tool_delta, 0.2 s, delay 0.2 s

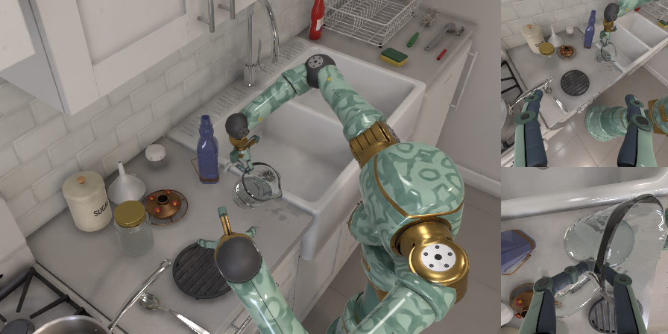R -10 999 1017, 10 99 5, 76 -4 -65, 0, tips 0 -2 91, 0 6 95. L -39 724 567, -14 64 75, 97 -7 24, 83, tips 0 50 96, 0 -49 97. Camera 1128, 0 70 72, 100 -1 0

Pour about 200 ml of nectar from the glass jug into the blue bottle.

R495491497498500484500t500521481i500467459 L500500500500500500500
